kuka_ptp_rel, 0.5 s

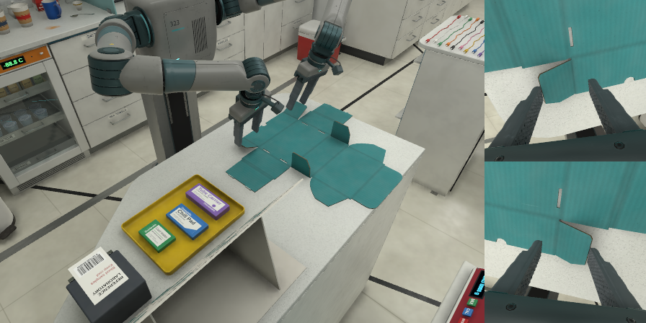R joints 102 30 -104 96 -63 82 -123, 560 -103 49, -27 13 -96, 7 -99 -15, 68. L joints 112 35 -118 103 122 -72 59, 541 153 49, -24 -16 -96, 8 -99 15, 68. Torso joints 636. Base. Camera 1212 -675 718, -57 48 -67, 66 75 -2

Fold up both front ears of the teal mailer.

R: PTP_REL {A1 -2.59, A2 2.82, A3 4.84, A4 0.87, A5 3.02, A6 -5.06, A7 -2.99}
R: GRIP(51.6)
L: PTP_REL {A1 -2.54, A2 3.51, A3 4.84, A4 0.71, A5 2.85, A6 4.84, A7 -3.85}
L: GRIP(52.7)
SET_torso({t1 -0.9})
